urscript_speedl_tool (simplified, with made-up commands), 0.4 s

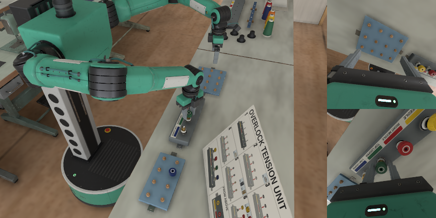R 97 768 747, 0 100 0, 81 0 59, 35. L 251 679 1084, 0 100 0, -10 0 -99, 110. Base. Camera 848, -1 70 71, 100 2 0

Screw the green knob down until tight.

right: speedl(in_tool([0.000, -0.001, 0.001, 0.00, 0.00, -2.04]), a=5)
right: rq_move(173)
left: speedl(in_tool([0.000, 0.000, 0.000, 0.00, 0.00, 0.00]), a=5)
left: rq_move(1)
set_base([0.000, 0.000, 0.000])
